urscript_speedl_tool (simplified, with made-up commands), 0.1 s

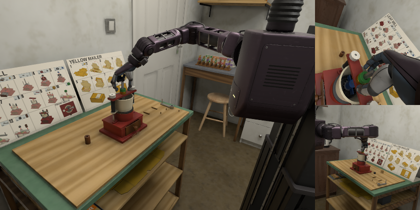R -138 296 772, 0 100 -4, -99 0 -11, 39, tips 13 14 105, 20 65 106, 5 65 105, -8 35 53, -18 33 48. Base. Camera 523, 2 43 90, 100 -5 0

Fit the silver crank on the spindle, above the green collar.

speedl(in_tool([0.002, 0.000, -0.060, 0.00, 0.00, 0.00]), a=5)
rq_move(133)
set_thumb([0.000, 0.000, 0.000])
set_index([0.000, 0.000, 0.000])
set_middle([0.000, 0.000, 0.000])
set_ring([0.000, 0.000, 0.000])
set_little([0.000, 0.000, 0.000])
set_base([0.000, 0.000, 0.00])
